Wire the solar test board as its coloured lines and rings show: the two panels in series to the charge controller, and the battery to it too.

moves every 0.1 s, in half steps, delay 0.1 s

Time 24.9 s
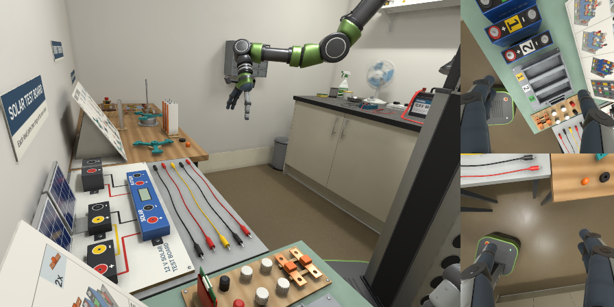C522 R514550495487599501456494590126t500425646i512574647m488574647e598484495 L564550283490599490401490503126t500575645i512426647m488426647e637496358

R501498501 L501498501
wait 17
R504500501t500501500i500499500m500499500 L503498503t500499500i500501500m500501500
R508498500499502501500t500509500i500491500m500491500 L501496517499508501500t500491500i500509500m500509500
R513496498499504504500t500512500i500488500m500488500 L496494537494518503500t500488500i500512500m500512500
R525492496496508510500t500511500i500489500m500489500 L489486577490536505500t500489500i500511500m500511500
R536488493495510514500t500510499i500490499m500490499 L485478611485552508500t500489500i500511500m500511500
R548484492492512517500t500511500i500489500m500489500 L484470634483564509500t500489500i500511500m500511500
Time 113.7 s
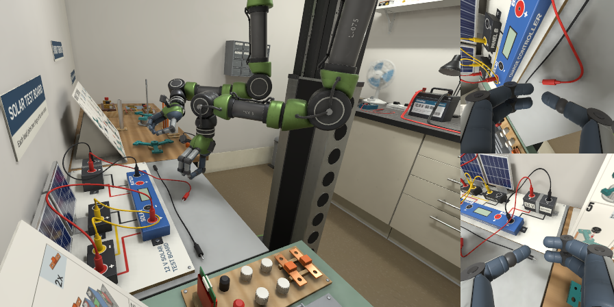C522 R435572466449561439420493559017t500482630i512517631m488517630e533524499 L475589414468578447553561559012t500516630i512486630m488486631e566525405

L500508492470558465500
L501508493470558465500
L503508494470558465500
L503508494471560463500
L503510494473558464500
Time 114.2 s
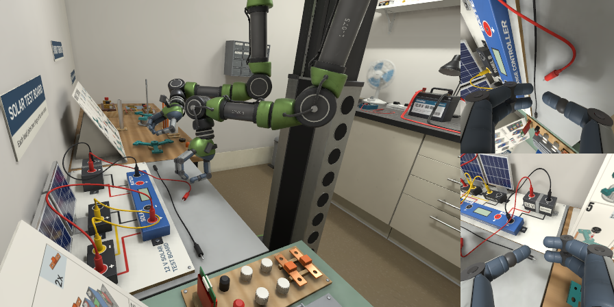C522 R435572466449561439420493559017t500482630i512517631m488517630e533524499 L475591412465576445583553520013t500516630i512486630m488486631e559525408

L503510497473554467500
L503510497476548473500
L503508500482536478500
L501506499488524486500
hold
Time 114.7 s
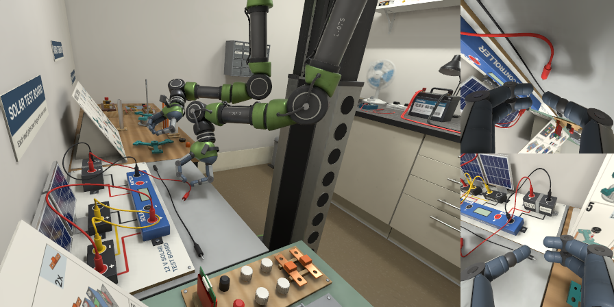C522 R435572466449561439420493559017t500482630i512517631m488517630e533524499 L475593412462574445592535484013t500516630i512486630m488486631e556524410

L503502500497504497500
hold
hold
hold
L503508500
L503516500
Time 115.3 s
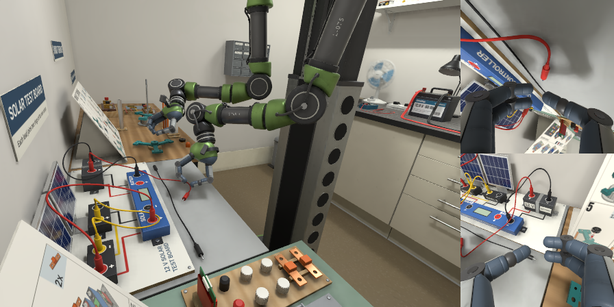C522 R435572466449561439420493559017t500482630i512517631m488517630e533524499 L475594412462574445592534481013t500516630i512486630m488486631e555524410

L503530500500502500500
L501538499
L501540499
L503536500
L501526501
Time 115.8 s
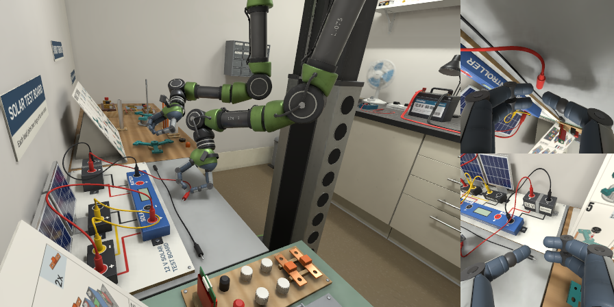C522 R435572466449561439420493559017t500482630i512517631m488517630e533524499 L475601412461574445592534481013t500516630i512486630m488486631e553524411

L503518500
hold
L503504500
L503502500
hold
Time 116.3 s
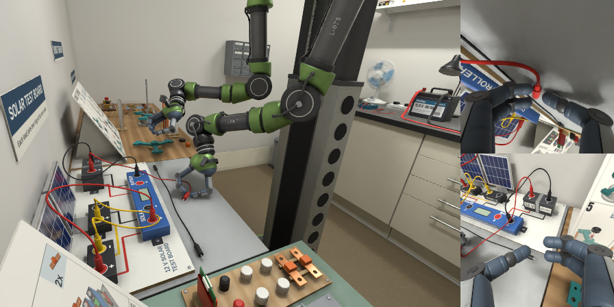C522 R435572466449561439420493559017t500482630i512517631m488517630e533524499 L475604412461574445592534481012t500515629i512486630m488486631e552524411

hold
Lt500496500m500505500
L503504500
Lt500496500m500505500
L503500500t500496501m500505500
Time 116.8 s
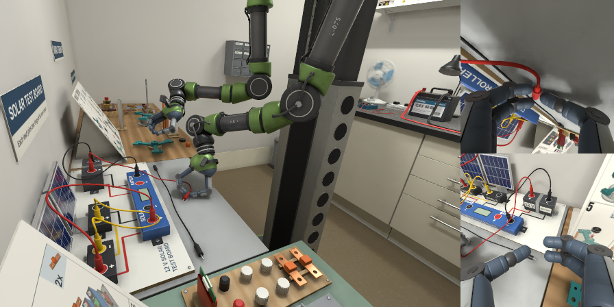C522 R435572466449561439420493559017t500482630i512517631m488517630e533524499 L475604412461574445592534481007t500511629i512486630m488490631e552524412

Lt500501500m500501500
Lt500498498i500503499m500503498
hold
Lt500496498i500503499m500503498
L501500499i500503499m500502500
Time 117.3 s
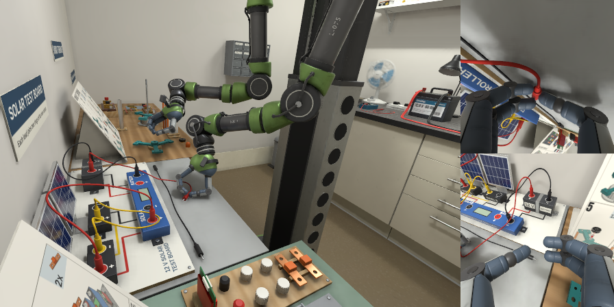C522 R435572466449561439420493559017t500482630i512517631m488517630e533524499 L475604412461574445592534481003t500510628i512486630m488492629e552524411

Lt500497499i500504499m500502500
Li500504498
L503500500t500497499i500505498m500502499
Lt500496498i500506498m500502499
Lm500502499
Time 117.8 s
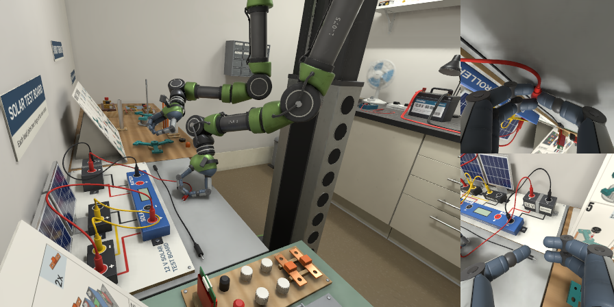C522 R435572466449561439420493559017t500482630i512517631m488517630e533524499 L475604412461574445592534481000t500508628i512487630m488495629e552524412

Lt500495498i500507497m500502499
L503494500503498503500m500502499
L501486499509494505500t500495497i500508496m500502499
L501476499520484513500t500494497i500509496m500503499
L500466500535474521500
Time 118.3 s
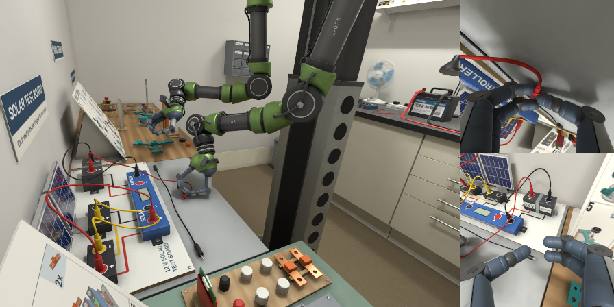C522 R435572466449561439420493559017t500482630i512517631m488517630e533524499 L475603412461576448592537485000t500507628i512487631m488497628e554524410

L499462499545464528500t500493496i500510495m500503499
L497460500551460530500
L494462500552458532500t500492495i500511494m500503498
L490464502554458533500
L490466502554458533500i500512494m500503498
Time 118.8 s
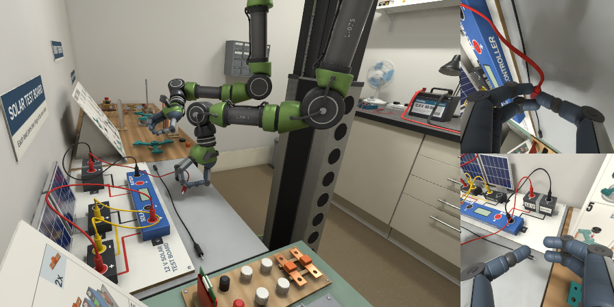C522 R435572466449561439420493559017t500482630i512517631m488517630e533524499 L474595413456583465580554528000t500507628i512487631m488498628e566525404

L487468502554458533500
L486470503552458532500
L483470504552458532500t500491495i500513493m500504498
L482472505552458532500
L479474505554456533500t500492496i500512494m500503499
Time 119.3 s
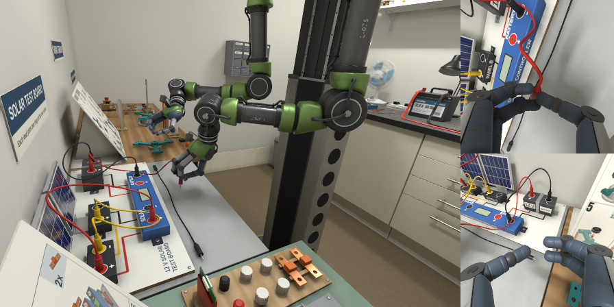C522 R435572466449561439420493559017t500482630i512517631m488517630e533524499 L470588414445582482551550570000t500507628i512487631m488499628e577525403

L478478507554458533500t500490493i500514492m500504497
L478478507554458533500t500488492i500515491m500506496
L478482507554458533500i500516491
L475482507554458533500t500487491i500517490m500506496
L473486508554458533500m500506496
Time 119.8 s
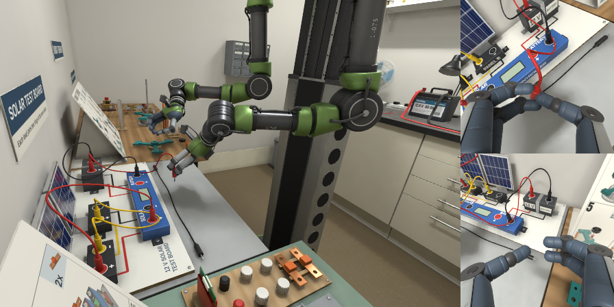C522 R435572466449561439420493559017t500482630i512517631m488517630e533524499 L464584416431572493515524596000t500507628i512487631m488500627e585524404

L471484508554458533500i500518489
L473486508551460530500t500486490m500507495
L473486508547462529500i500519488
L475488507536470522500t500485490m500507495
L476490508525480514500t500486491i500518489
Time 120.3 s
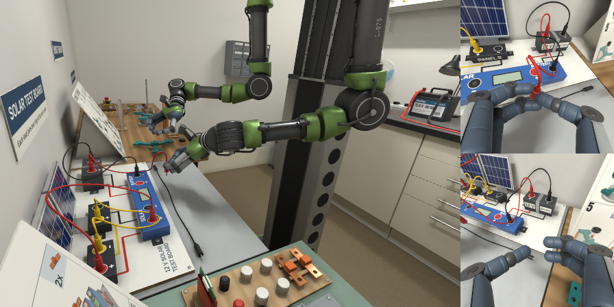C522 R435571466449561439420493559017t500482630i512517631m488517630e533524499 L457581417418557495485488598000t500506628i512487631m488500627e588524404

L482492505513488509500t500488492m500505496
L487494505t500491495i500515491m500503498
L496496502503498503500t500493496i500514492m500502499
hold
hold
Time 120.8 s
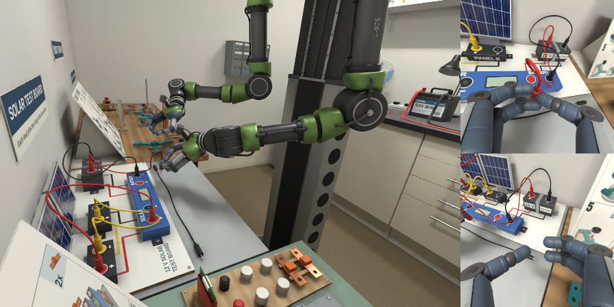C522 R435572466449561439420493559017t500482630i512517631m488517630e533524499 L455580418416555494480481596000t500507628i512487631m488500628e586524403

hold
L492498500
L479500497
L457500493498500496500
L441502490498500493500
L433504488497500492500
